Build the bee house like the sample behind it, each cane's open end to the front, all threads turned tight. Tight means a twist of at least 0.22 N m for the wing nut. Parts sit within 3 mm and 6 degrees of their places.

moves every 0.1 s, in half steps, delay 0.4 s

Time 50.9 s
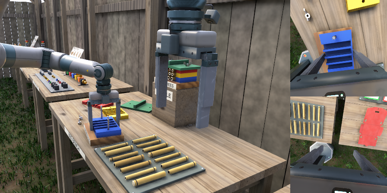C517 R517546377500600500551500414128e481456303 L452618524500600500593500536126e373541557

L497486500
L498468497
L498432494500504500500
L500400487500510500460
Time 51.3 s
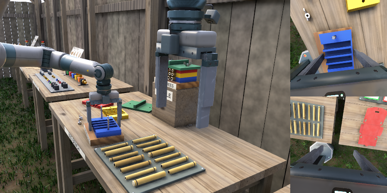C517 R517546377500600500551500414128e481456303 L452618524500600500593500536126e374540557

L503372475500518500460
L504362459500528500460
L507364434501546502460
L510384411501562502460
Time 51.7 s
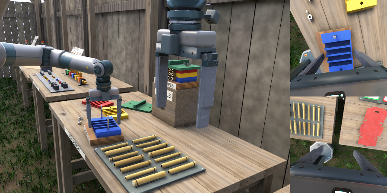C517 R517546377500600500551500414128e481456303 L452610524500600500594500535124e374536558

L513434386501580502479
L517492371500592500500e594494468
L517546368498596501500
L517578371498592501500
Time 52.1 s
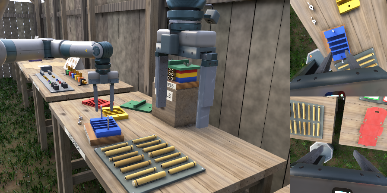C517 R517546377500600500551500414128e481456303 L453589515500600500599500514044e379527557

L515596375498588501500
L514600381500586500500
L513598386499582498500
L511590396499574498500
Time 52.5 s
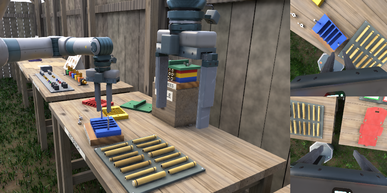C517 R517546377500600500551500414128e481457303 L456592494500600501593501464033e394528552

L509572417499558498500
L506552440499542498500
L502530466500526500500
hold
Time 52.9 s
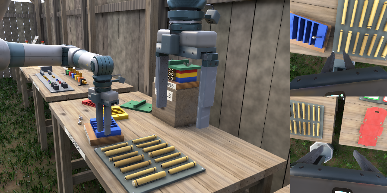C517 R517546377500600500551500414128e481457303 L459607476500600501567501426033e408538543

hold
hold
hold
hold
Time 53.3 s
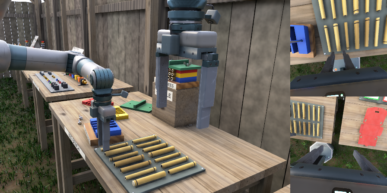C517 R517546377500600500551500414128e481457303 L460614468500600501552501414033e414543539

hold
L498498501
L497498502
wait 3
L500506500499500498500
L501516502499498498500
L501528502
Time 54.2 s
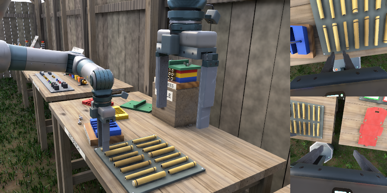C517 R517546377500600500551500414128e481457303 L459615468500600501551501414033e414543539

L498534501
L498536501
L498532501
L497522500
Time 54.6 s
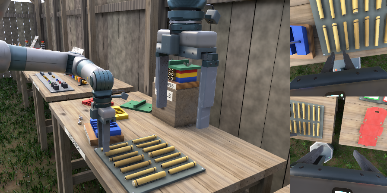C517 R517546377500600500551500414128e481457303 L460617468500600500552500414033e413544539

hold
hold
hold
L497498500500500500479
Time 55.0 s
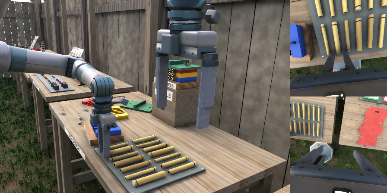C517 R517546377500600500551500414128e481457303 L460622469500600500552500415033e413548539

hold
hold
L498498501
L498498501500500500492
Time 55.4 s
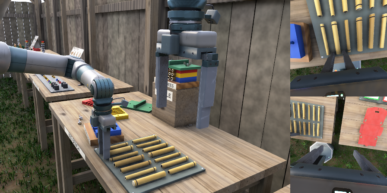C517 R517546377500600500551500414128e481457303 L460623468500600500552500415018e413548538

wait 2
L498484501
L498464501
L498426507
L499394516500502500500e496428518
L501368537
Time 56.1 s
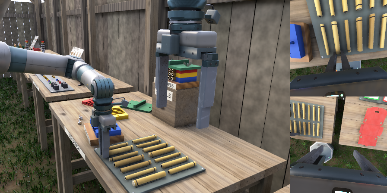C517 R517546377500600500551500414128e481457303 L460622469500600500552500415018e413548538

L501362560500504500500
L499380594500506500500
L491404620498508501500
L472434640500510500500
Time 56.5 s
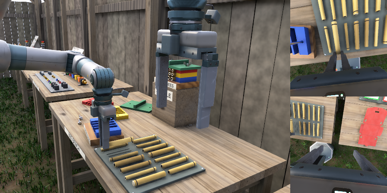C517 R517546377500600500551500414128e481456303 L460608471500600500551500414018e412538541

L447456647500512500500
L419482641500512500500
L402504631500512500500e345500551
L396534620501512502500e349512540
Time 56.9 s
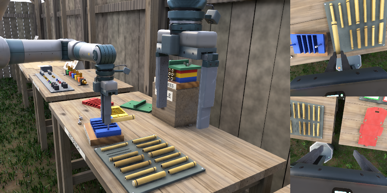C517 R517546377500600500551500414128e481456303 L460591488500600499548500412018e400528549

L400560612503510500500e354522529
L409580598503510500500e366532520
L420586587501508502500e389532510
L439578565
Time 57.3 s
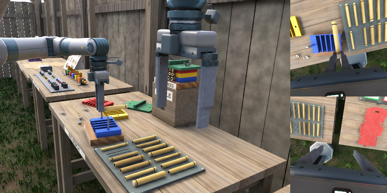C517 R517546377500600500551500414128e481456303 L446591510500600499542499409018e376527558

L457560546502504499500
L474536525
L487516510502502499500
hold
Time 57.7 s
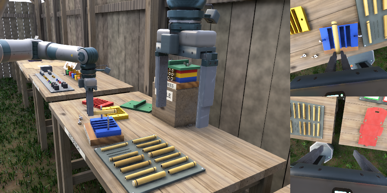C517 R517546377500600500551500414128e481456303 L433604524500600499537499407018e356532560

hold
hold
hold
hold
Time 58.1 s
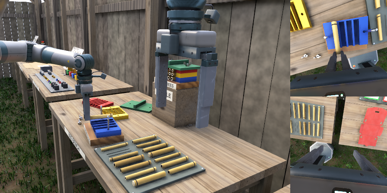C517 R517546377500600500551500414128e481456303 L430608528500600500536500407018e352533560

L500498497
hold
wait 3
L499502498
L499508498
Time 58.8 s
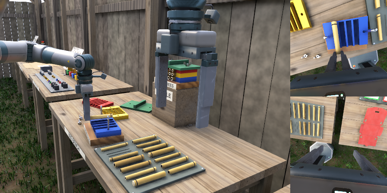C517 R517546377500600500551500414128e481456303 L430608527500600500536500407018e352533560

L499520498
L499532498
L497538500
L497536500
L497524500
L498512497500500500510
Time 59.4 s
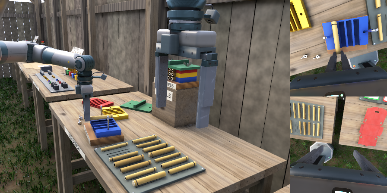C517 R517546377500600500551500414128e481456303 L430610527500600500536500407018e352535560

L499504498500500500509
hold
hold
hold
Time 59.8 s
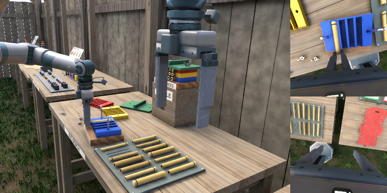C517 R517546377500600500551500414128e481456303 L430616527500600500536500407020e353537560

L499498498
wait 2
L499484498
L499468498
L499434498
L501410492500500500507
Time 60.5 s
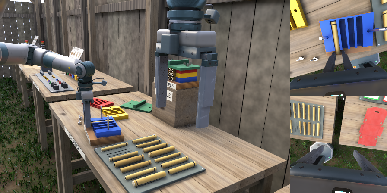C517 R517546377500600500551500414128e481456303 L430616527500600500536500407027e353537560

L520410460500498500500e540462502
L537430421500494500500
L559462386500494500500
L567488370500492500500
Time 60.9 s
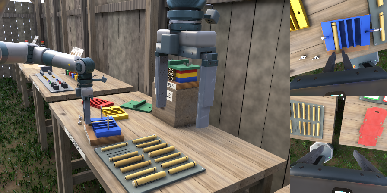C517 R517546377500600500551500414128e481456303 L431608527500600500536500407034e352534560

L571508362500492500500
L571520360500492500500
L570526358500492500500e656524451
L568530359499492498500
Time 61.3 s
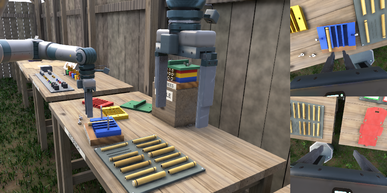C517 R517546377500600500551500414128e481456303 L438600513500600500539500408034e367531559

L570532361499490498500
L570532361497490500500
L570532361499492498500
L569532364499492498500
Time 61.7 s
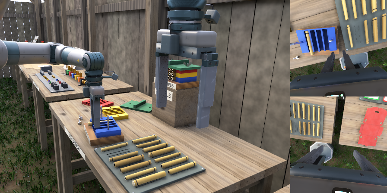C517 R517546377500600500551500414128e481456303 L450604490500600501543501410034e392535552

L564532370499492498500
L558528382
L546522406499494498500
L532516433
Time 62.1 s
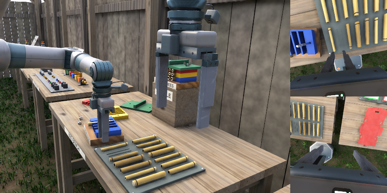C517 R517546377500600500551500414128e481456303 L461609468500600500548500412034e415541539

L518508461
hold
hold
hold
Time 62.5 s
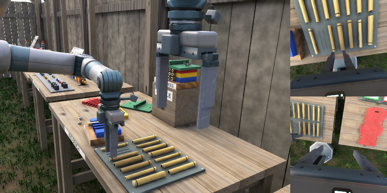C517 R517546377500600500551500414128e481456303 L470614451499600500551501414034e428545525

hold
hold
hold
hold
L497498502
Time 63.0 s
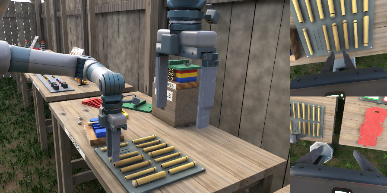C517 R517546377500600500551500414128e481456303 L471614449500600500551500414034e430545523

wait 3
L497508502
L500518503
L500530503
L498536501500498500500
L498538501
L496534501
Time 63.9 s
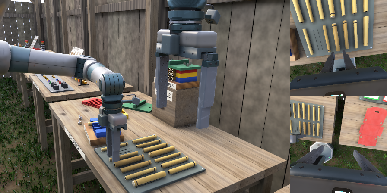C517 R517546377500600500551500414128e481456303 L471615449500600500551500414034e430546524

hold
L497510500
hold
hold
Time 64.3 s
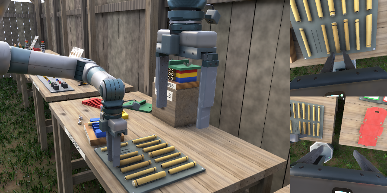C517 R517546377500600500551500414128e481456303 L471621450500600500552500415034e429550523

hold
L498498501500500500479
hold
hold
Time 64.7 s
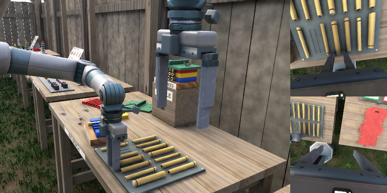C517 R517546377500600500551500414128e481456303 L471623450500600500552500415034e429551523

hold
L497498500500500500492
hold
hold
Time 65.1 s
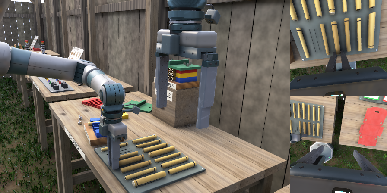C517 R517546377500600500551500414128e481456303 L471623450500600500552500415018e429551523

L497484502
L496468508
L491436525500502500500
L487412545500504500500
L479396577500506500500
L472398602500508500500
L467408624500508500500
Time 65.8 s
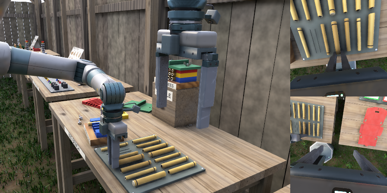C517 R517546377500600500551500414128e481456303 L471620450500600500552500415018e429548524

L462418635500508500500
L454428641501508502500
L447436641501510502500
L434446641501510502500e372460573
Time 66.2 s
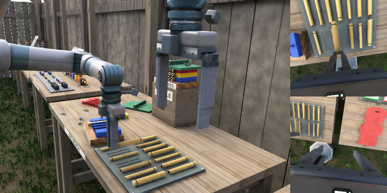C517 R517546377500600500551500414128e481456303 L469605462500600500549500413018e420537535

L421456637500510500500
L404468627500510500500
L389484615500510500500
L386510601501510502500
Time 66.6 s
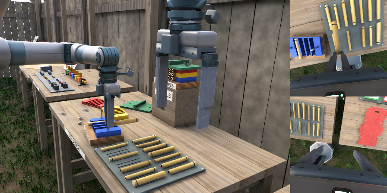C517 R517546377500600500551500414128e481457303 L462593485500600500545500410018e401530548

L393536584501508502500
L425574557501506502500
L460598530e446542506
L485598509e482542499
